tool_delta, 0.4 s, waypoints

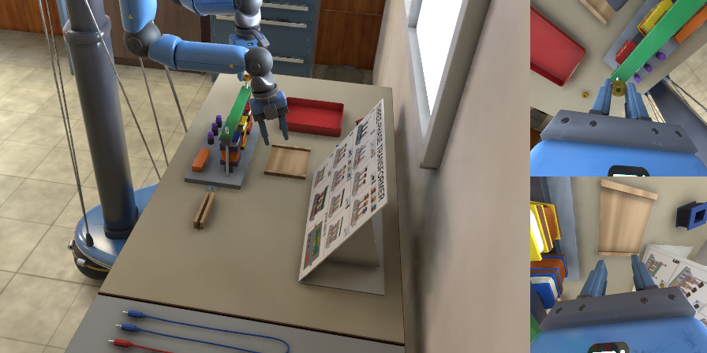R 60 777 1201, 25 97 -7, 96 -24 17, 44. L -28 686 1392, -1 100 0, -94 0 -35, 27. Base. Camera 1672, 2 61 79, 100 -4 0

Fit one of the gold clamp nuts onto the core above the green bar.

R500500500 L500501517501500501473 B500500500
